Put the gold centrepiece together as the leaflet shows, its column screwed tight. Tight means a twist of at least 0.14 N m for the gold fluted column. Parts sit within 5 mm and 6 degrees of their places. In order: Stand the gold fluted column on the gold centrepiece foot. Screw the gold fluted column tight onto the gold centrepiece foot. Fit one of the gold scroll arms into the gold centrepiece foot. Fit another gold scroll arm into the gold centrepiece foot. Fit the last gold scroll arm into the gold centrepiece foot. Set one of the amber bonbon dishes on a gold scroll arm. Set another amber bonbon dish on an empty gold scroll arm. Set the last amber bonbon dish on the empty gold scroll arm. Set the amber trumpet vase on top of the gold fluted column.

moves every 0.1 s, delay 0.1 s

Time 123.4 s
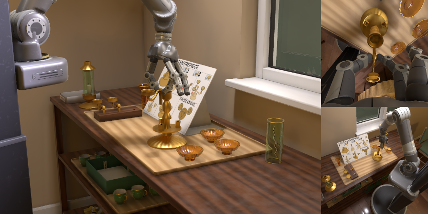C515 R499594661494599484586497449009t500483675i530595676m500515677r470599675e433455669

hold
hold
hold
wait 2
R499500501
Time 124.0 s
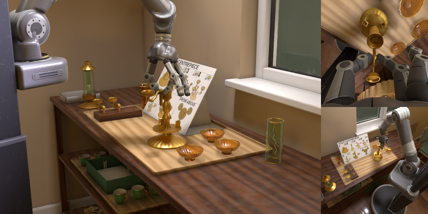C515 R499594661494598484586496449009t500483675i530595676m500515677r470599675e433456670

hold
hold
hold
R500511500
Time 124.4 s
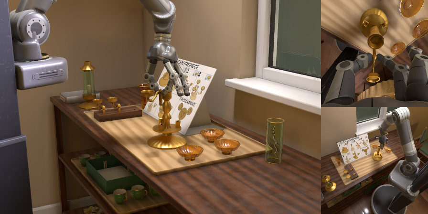C515 R499594661494598484586496449009t500483675i530595676m500515677r470599675e433456670

R500523500
R501530500
R501530500
R500523500
